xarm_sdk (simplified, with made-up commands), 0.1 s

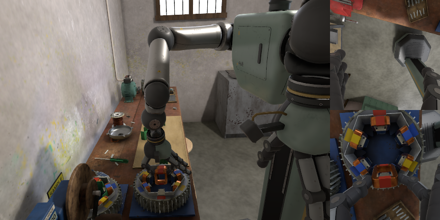R 464 45 148, -6 -15 -99, -99 16 4, 40, tips 0 -30 145, 23 93 137, 0 28 146, -23 101 130. L 303 451 400, 0 0 -100, 0 -100 0, 126, tips 0 76 145, 23 -74 147, 0 -74 147, -23 -74 147. Base. Camera 529 684 649, -13 -92 -38, -99 16 -4
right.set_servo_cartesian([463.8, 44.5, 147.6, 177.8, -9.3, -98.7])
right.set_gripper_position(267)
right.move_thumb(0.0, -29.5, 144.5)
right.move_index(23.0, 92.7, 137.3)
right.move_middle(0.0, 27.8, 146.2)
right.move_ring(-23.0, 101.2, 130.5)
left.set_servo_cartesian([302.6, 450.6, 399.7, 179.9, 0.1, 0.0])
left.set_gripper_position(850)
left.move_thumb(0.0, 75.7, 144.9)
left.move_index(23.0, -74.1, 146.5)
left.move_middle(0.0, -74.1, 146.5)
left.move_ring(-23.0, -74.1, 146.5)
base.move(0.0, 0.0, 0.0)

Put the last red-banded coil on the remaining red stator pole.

right.set_servo_cartesian([464.1, 44.9, 141.8, 177.8, -9.2, -98.7])
right.set_gripper_position(167)
right.move_thumb(0.0, -12.9, 139.7)
right.move_index(23.0, 97.2, 133.3)
right.move_middle(0.0, 2.8, 138.3)
right.move_ring(-23.0, 103.8, 127.6)
left.set_servo_cartesian([302.6, 450.9, 399.6, 179.9, 0.1, 0.0])
base.move(-0.1, -0.1, 0.0)
